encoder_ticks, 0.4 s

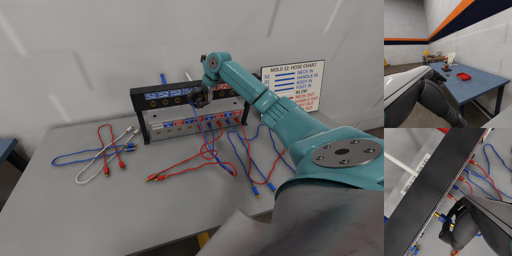R joints 48 54 -21 75 67 -92 128, 556 -448 1051, 55 60 -57, -26 -52 -81, 4, tips 18 34 106, 19 60 108, 7 46 63. L joints -36 42 38 134 19 -48 86, 394 476 1064, 68 -21 -70, -52 -82 -25, 72, tips 15 12 123, 16 -106 124, 6 -44 74. Torso joints 386. Base. Head -42 42. Camera 106 -56 1449, 55 -50 -67, -67 -74 0
2598,2664,1805,2907,2806,1005,3504,4,18,34,106,19,60,108,7,46,63,1635,2530,2481,3576,2269,1500,3027,72,15,12,123,16,-106,124,6,-44,74,386,0,0,2048,1570,2527

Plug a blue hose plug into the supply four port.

2613,2657,1800,2887,2800,1003,3493,0,20,55,93,23,37,91,7,45,62,1635,2531,2481,3576,2269,1499,3027,72,15,12,123,16,-106,124,6,-44,74,386,0,0,2048,1571,2527
